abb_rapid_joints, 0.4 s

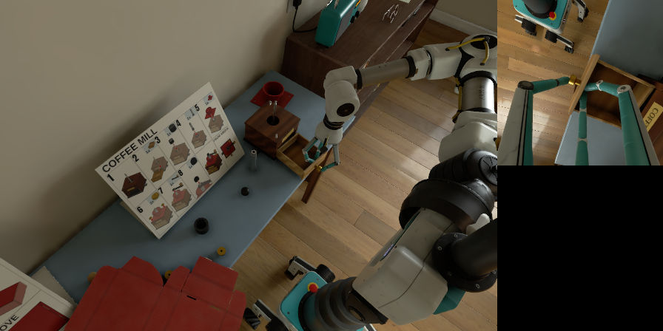R joints 107 72 -119 124 -92 73 -123, 365 -258 44, -2 6 -100, 99 -10 -3, 20, tips 0 -30 200, 6 8 194, -2 9 194. Torso joints 322. Base. Camera 150 320 919, 36 -39 -85, -70 -72 3
MoveAbsJ [106.9,71.8,-118.6,123.7,-92.2,73.1,-123.4], vmax, fine, tool0;
g_MoveTo 20.1;
Set_thumb [0.0,-30.3,199.9];
Set_index [6.2,7.9,194.1];
Set_middle [-2.2,8.9,193.5];
Set_torso [322.0];
Set_base [0.0,0.0,0.0];

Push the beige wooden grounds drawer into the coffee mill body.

MoveAbsJ [106.7,70.6,-118.1,120.7,-91.2,72.7,-127.5], vmax, fine, tool0;
g_MoveTo 3.9;
Set_thumb [0.0,3.0,190.0];
Set_index [-8.0,-6.4,186.0];
Set_middle [12.5,-8.0,184.6];
Set_base [0.1,0.0,0.0];
